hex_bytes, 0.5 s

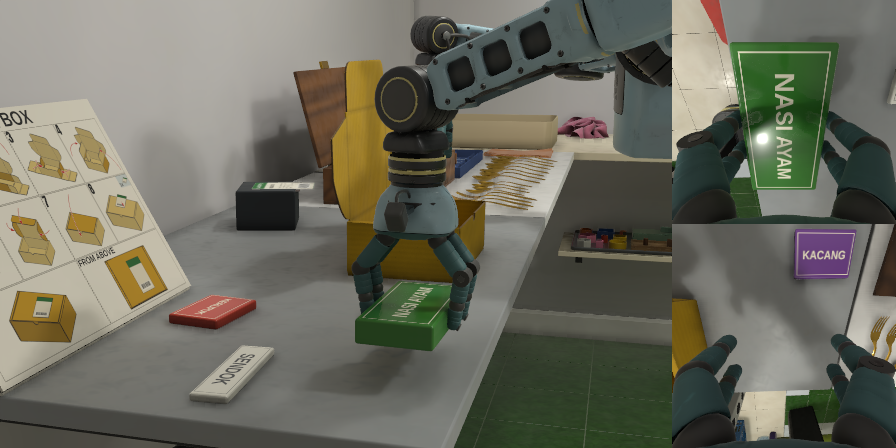R 179 205 1692, 1 100 7, 25 -7 97, 98, tips 19 -57 131, 19 57 131, -19 57 131, -19 -57 131. L 82 275 940, 0 100 0, -94 0 34, 75, tips 19 45 131, 19 -45 131, -19 -45 131, -19 46 131. Base. Camera 1139, 0 19 98, 100 1 0

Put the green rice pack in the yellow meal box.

8007FB7FE8008008001F68008008008008008008008008008008008004CD8CE745800800800777800800800800800800800800800800800800800800800
